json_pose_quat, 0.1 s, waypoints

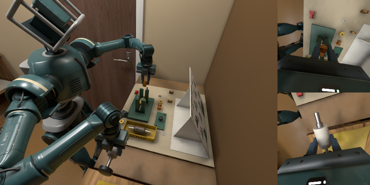R 375 -280 176, 0 0 -100, 100 -10 0, 39. L 435 196 189, 0 0 -100, 100 -9 0, 23. Base. Camera 512 -564 715, -12 77 -63, 99 17 2
{"right": {"position": [0.375, -0.280, 0.176], "rotation": [0.002, -0.740, -0.672, 0.000], "gripper": 0.039}, "left": {"position": [0.435, 0.196, 0.189], "rotation": [0.002, 0.740, 0.673, 0.002], "gripper": 0.023}, "base": [0.000, 0.000, 0.000]}

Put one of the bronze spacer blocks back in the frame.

{"right": {"position": [0.375, -0.280, 0.177], "rotation": [0.003, -0.737, -0.676, 0.003], "gripper": 0.031}, "left": {"position": [0.435, 0.196, 0.178], "rotation": [0.003, 0.739, 0.674, 0.003], "gripper": 0.013}, "base": [-0.001, 0.000, 0.000]}
